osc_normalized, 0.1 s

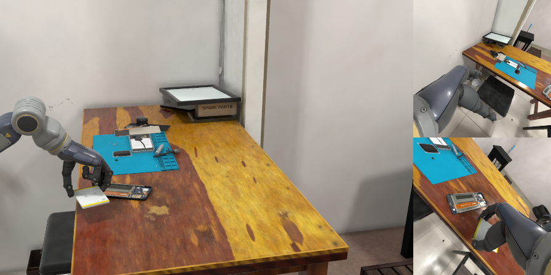R 346 -548 61, 0 0 -100, 89 -46 0, 59, tips 15 9 125, 23 83 126, 6 84 125, -10 43 56, -22 42 51. L 420 29 247, 5 -69 -72, -99 -12 5, 96, tips 15 12 123, 21 -106 124, 4 -106 125, -13 -107 122, -28 -104 102. Camera -388 -1362 583, 79 51 -35, 54 -84 1

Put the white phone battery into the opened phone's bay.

[0.023, 0.001, 0.000, -0.004, -0.002, -0.108, 0.07, 0.000, 0.000, 0.000, 0.000, 0.000, 0.000, 0.000, 0.000, 0.000, 0.000, 0.000, 0.000, 0.000, 0.000, 0.000, 0.000, 0.000, 0.000, 0.000, 0.000, 0.000, -1.00, 0.000, 0.000, 0.000, 0.000, 0.000, 0.000, 0.000, 0.000, 0.000, 0.000, 0.000, 0.000, 0.000, 0.000, 0.000]
